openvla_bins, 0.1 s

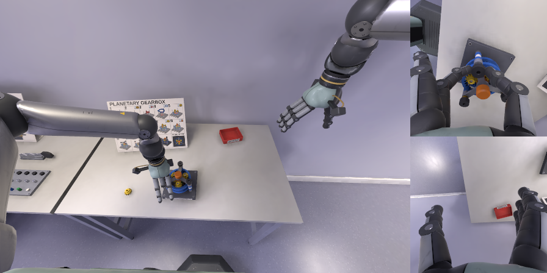R 337 -42 518, 0 69 73, -100 -2 2, 126, tips 0 -75 145, 23 74 147, 0 74 147, -23 74 147. L -178 189 674, -1 68 73, -23 -71 66, 20, tips 0 20 145, 23 -89 140, 0 -19 147, -23 -89 140. Base. Camera 746, 0 -68 -73

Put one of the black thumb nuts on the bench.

128 128 128 128 128 128 255 128 128 128 128 128 128 128 128 128 128 128 128 128 124 124 128 128 128 11 128 128 128 128 128 128 128 128 128 128 128 128 128 128 128
